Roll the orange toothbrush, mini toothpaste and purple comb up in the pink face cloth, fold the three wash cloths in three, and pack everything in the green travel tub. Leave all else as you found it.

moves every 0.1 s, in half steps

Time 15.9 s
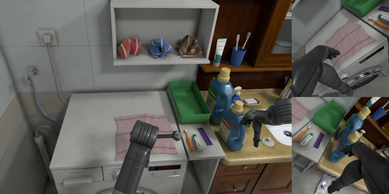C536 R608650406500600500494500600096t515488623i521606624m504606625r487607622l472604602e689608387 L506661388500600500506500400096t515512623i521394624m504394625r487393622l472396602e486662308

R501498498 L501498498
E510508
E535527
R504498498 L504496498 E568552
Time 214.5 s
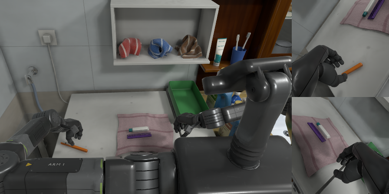C536 R547675430491599512442485580020t515529624i521565625m504564626r487565621l473567609e642616415 L429680419500600500467500406026t515474624i521433626m504433625r487433621l473430609e422610323

R557490521503478503500
R557490519503478503500e574482463
R555492518503480503500e563480463
R551492519503482503500
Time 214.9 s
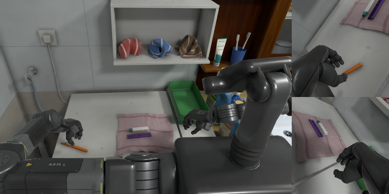C536 R558674434487598513431481570020t515529624i521565625m504564626r487565621l473567609e658613408 L429680419500600500467500406026t515474624i521433626m504433625r487433621l473430609e422610323

R545492518501484502500
R534494513501488502500
R523496508502492501500
hold
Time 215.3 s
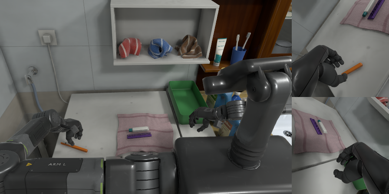C536 R564673437485598514426480564020t515529624i521565625m504564626r487565621l473567609e665611402 L429680419500600500467500406026t515474624i521433626m504433625r487433621l473430609e422610323

hold
hold
R498500501498502499500t500495500i500505500m500505499r500505500l500506500
R491500502498504499500 L502498499
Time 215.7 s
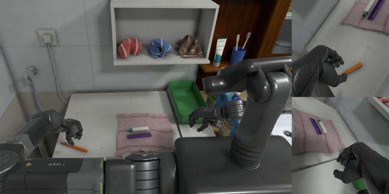C536 R564673437486598513426481565024t515527624i521567625m504566625r487567621l473569609e665610402 L429680419500600500467500406026t515474624i521433626m504433625r487433621l473430609e422610323

R481500503498506499500m500505500 L502500499
R470500505498510499500 L502504501
R459500508496514499500 L502506501
R450500510497516497500 L502506501
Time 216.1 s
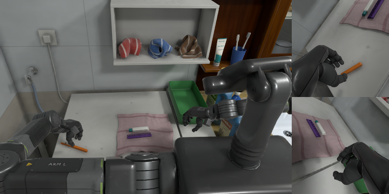C536 R556673438487598512431483571030t515524624i521569625m504570625r487570621l473572609e658612407 L429682419500600500467500406026t515474624i521433626m504433625r487433621l473430609e422611323

R445502513497518497500e430498540 L502506501
R441502512495518497500 L502506499
R443500512495518497500 L502506499
R444500510497518497500 L502506499
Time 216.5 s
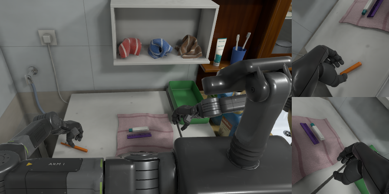C536 R544674441492599510441487580030t515524624i521569625m504570625r487570621l473572609e643612415 L429683419500600500467500406026t515474624i521433626m504433625r487433621l473430609e422611324

R444502510497518497500 L502508499
R442500510497518497500 L502506501
R444500510497518497500e417500516 L502506501
R443500512496518499500e418498512 L502506499
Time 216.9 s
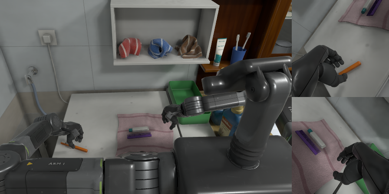C536 R532674443495600507452491587030t515524624i521569625m504570625r487570621l473572609e627613419 L429685419500600500467500406026t515474624i521433626m504433625r487433621l473430609e422612324

R443500512494518498500 L502506499
R444502510495518497500 L502506499
R444500510497518497500 L502506501
R443502512497518497500 L502506499
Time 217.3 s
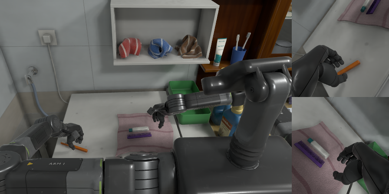C536 R519675446498600504464496593030t515524624i521569625m504570625r487570621l473572609e611614420 L429687419500600500467500406026t515474624i521433626m504433625r487433621l473430609e422612325

R443504512497516497500e421528492 L502506499
R445510513498514499500e431548488 L502506499
R449516514498512499500e436562483 L504506501
R450518516498512499500e433558479 L504506501
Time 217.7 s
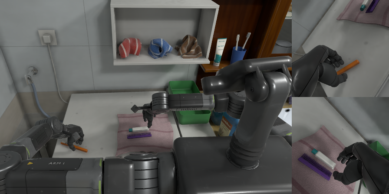C536 R507678448500600501473499596030t515524624i521569625m504570625r487570621l473572609e596622417 L429689419500600500467500406026t515474624i521433626m504433625r487433621l473430609e422613325

R450522516498510499500e430540476 L502506499
R451522514500510500500 L501506498
R463528509500508500500 L502506499
R478534507 L504506499
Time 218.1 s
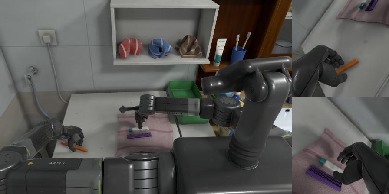C536 R498684451501600500480500598030t515524624i521569625m504570625r487570621l473572609e582629412 L429691419500600500467500406026t515474624i521433626m504433625r487433621l473430609e422613326

R493538504499502502500 L504504499
R500532500 L504502499
R502524499
R502512499 L502500499
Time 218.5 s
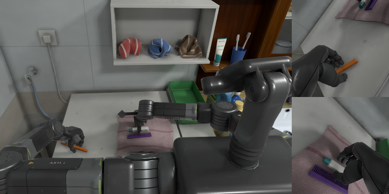C536 R497690452500600500480500598030t515524624i521569625m504570625r487570621l473572609e580633410 L429692419500600500467500406026t515474624i521433626m504433625r487433621l473430609e422614326

R502504499
hold
hold
hold
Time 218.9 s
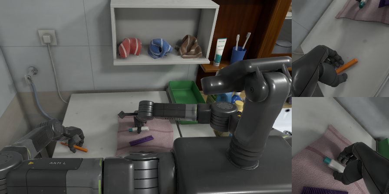C536 R497691452500600500480500598030t515524624i521569625m504570625r487570621l473572609e580633410 L429692419500600500467500406026t515474624i521433626m504433625r487433621l473430609e422614326

hold
R502498499t500505500i500495500m500495500r500495500l500495500 Lt500494500i500506500m500504500r500504500l500505500
hold
Ri500495500m500494500l500495500 Li500506500m500504500r500504500
Rt500504500i500495500m500494500r500495500l500495500 Lt500495500i500506500m500505500r500505500l500504500
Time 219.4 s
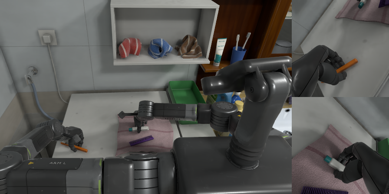C536 R497691452500600500480500598021t515529624i521565625m504564626r487565621l472567609e580633410 L429692419500600500467500406015t515468624i521438626m504437625r487437621l473435609e422614326

Rt500504500i500495500m500494500r500495500 Lt500496500i500506500l500504500
Rt500499500i500499500m500497500r500495500l500495500 Lt500496500i500507499m500505500r500505500l500504500
Rt500505499i500497499m500498499r500494500l500493500 Lt500499500m500505500r500505500l500504500
Rt500511497i500494498m500496498r500494500 Lt500500499i500501499m500505500r500505500l500504500
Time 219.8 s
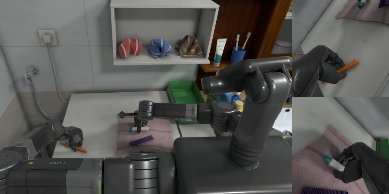C536 R497691452500600500480500598019t515528625i521563625m504561626r487559622l472560609e580633410 L429692419500600500467500406009t515467625i521443626m504442625r487442622l473440609e422614326

Rr500499500 Lt500496499i500502499m501500500r500506500l500506500
Rr500498499l500498500 Lt501491498i500504499r501500500l500506500
Rr501497499 Lt501487496i500506498m500499499r501500500
Rr501498499 Lt500488497m500501499r500501500l500502500
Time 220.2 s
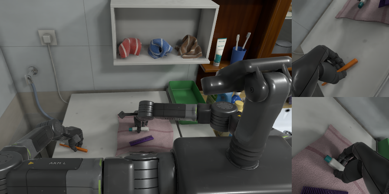C536 R497691452500600500480500598018t516529625i521562625m504561625r487559622l472557609e580633410 L429692419500600500467500406008t516465624i522442626m504442625r488443622l472446609e422614326

Lt500490497i499507498r500501499
Lm500502499r500502499
hold
Lr500501500
hold
